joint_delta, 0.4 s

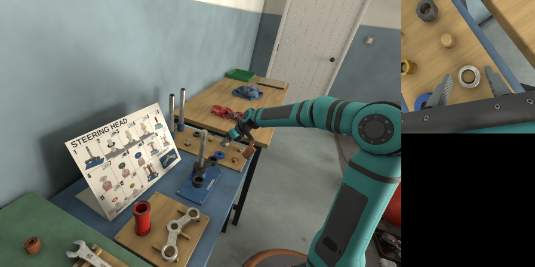R joints 22 3 117 28 36 136, 707 -188 27, 50 10 -86, 7 -99 -8, 62. Camera 124 575 642, 61 -59 -52, -64 -76 11

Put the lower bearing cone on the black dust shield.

R499504502503495497500
